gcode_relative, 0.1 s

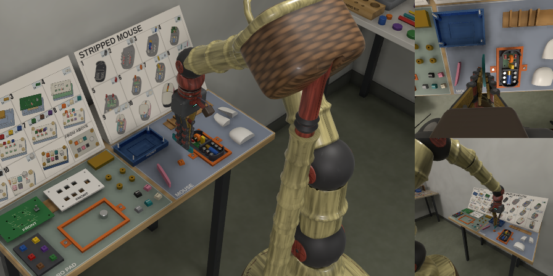R 576 4 85, 2 1 -100, 17 -99 -1, 7. Base. Camera -541 789 1327, 59 -46 -67, -57 -82 6

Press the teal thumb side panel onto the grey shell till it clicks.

G91 G1 X-1.0 Y-15.7 Z-2.3 A0.5 B-0.4 C0.0 S0.1
